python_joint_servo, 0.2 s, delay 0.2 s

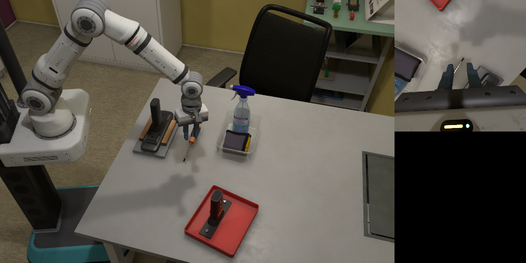R joints 11 34 101 -7 48 67, 581 -121 186, -5 -8 -100, -96 -28 7, 26. Torso joints 508. Base. Camera 551 -1079 1199, 4 69 -72, 100 -7 -1
arm.servo_j([0.191, 0.585, 1.761, -0.118, 0.837, 1.174])
arm.gripper.move(0.026)
torso.move(0.508)
base.move(0.000, 0.000, 0.000)

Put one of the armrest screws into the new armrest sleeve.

arm.servo_j([0.296, 0.814, 1.464, -0.156, 0.902, 1.386])
